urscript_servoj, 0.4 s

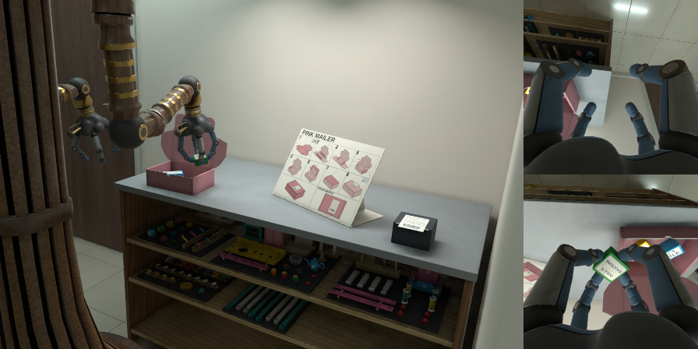R joints -5 0 -7 108 -3 -96 -35, 578 -151 985, 21 -1 -98, 67 73 14, 44, tips 0 -31 179, 32 0 178, 0 33 179, -33 1 178. L joints 0 -22 2 123 2 -84 -40, 449 253 962, 29 -1 -96, -75 62 -23, 98, tips 0 59 179, 59 0 179, 0 -59 179, -59 0 179. Torso joints 644. Base. Camera -820 -1177 1447, 84 45 -29, 48 -88 4
servoj([-0.0817, -0.0021, -0.1257, 1.8864, -0.0525, -1.6767, -0.6172]) # right
rq_move(197) # right
set_thumb([0.000, -0.031, 0.179]) # right
set_index([0.032, 0.000, 0.178]) # right
set_middle([0.000, 0.033, 0.179]) # right
set_ring([-0.033, 0.001, 0.178]) # right
servoj([-0.0002, -0.3819, 0.0345, 2.1539, 0.0287, -1.4737, -0.6999]) # left
rq_move(128) # left
set_thumb([0.000, 0.059, 0.179]) # left
set_index([0.059, 0.000, 0.179]) # left
set_middle([0.000, -0.059, 0.179]) # left
set_ring([-0.059, 0.000, 0.179]) # left
set_torso([0.644])
set_base([0.000, 0.000, 0.0000])

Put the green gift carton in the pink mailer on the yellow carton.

servoj([-0.1770, 0.2205, -0.1931, 1.5364, -0.0024, -1.6399, -0.4550]) # right
rq_move(216) # right
set_thumb([-0.001, -0.022, 0.175]) # right
set_index([0.023, 0.000, 0.175]) # right
set_middle([-0.002, 0.021, 0.174]) # right
set_ring([-0.022, 0.001, 0.174]) # right
servoj([-0.0170, -0.4269, 0.0863, 2.1797, 0.0547, -1.4386, -0.8438]) # left
set_index([0.058, 0.000, 0.179]) # left
set_ring([-0.058, 0.000, 0.179]) # left
set_base([0.000, 0.000, -0.0001])
